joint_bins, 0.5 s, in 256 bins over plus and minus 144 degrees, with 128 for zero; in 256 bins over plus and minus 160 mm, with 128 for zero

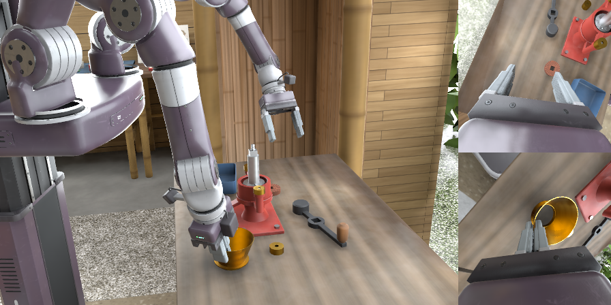R joints 14 22 86 63 72 22 -66, 353 -180 50, 11 34 -93, 30 88 36, 7. L joints 29 45 41 64 52 47 42, 498 284 144, 23 -52 -82, -92 -39 -1, 76. Torso joints 834. Base. Camera 453 -956 552, -9 93 -35, 100 8 -5

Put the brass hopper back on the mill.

128 127 128 129 128 128 128 10 128 128 128 128 128 128 128 207 128 128 128 128
